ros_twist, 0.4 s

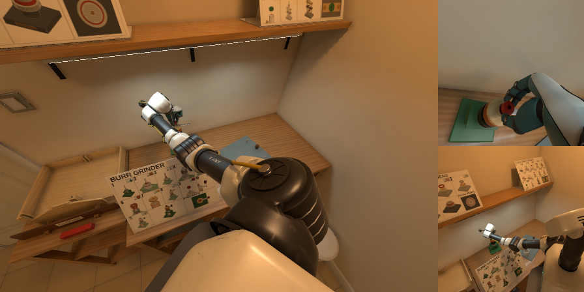R 636 -463 223, 0 0 -100, 47 -88 0, 19, tips 14 29 124, 24 63 125, 6 62 125, -9 40 58, -21 40 53. Base. Head -55 49. Camera 39 -69 772, 38 -54 -75, -82 -58 0

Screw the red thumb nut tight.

twist: {linear: {x: 0.000, y: 0.000, z: -0.002}, angular: {x: 0.01, y: 0.00, z: 0.11}}
gripper: {position: 0.026}
thumb: {thumb_x: -0.004, thumb_y: -0.028, thumb_z: 0.004}
index: {index_x: 0.002, index_y: 0.020, index_z: 0.003}
middle: {middle_x: 0.000, middle_y: 0.018, middle_z: 0.003}
ring: {ring_x: 0.000, ring_y: 0.000, ring_z: 0.004}
little: {little_x: 0.000, little_y: 0.001, little_z: 0.004}
cmd_vel: {linear: {x: 0.000, y: 0.000}, angular: {z: 0.000}}
head: {pan: 0.00, tilt: 0.00}
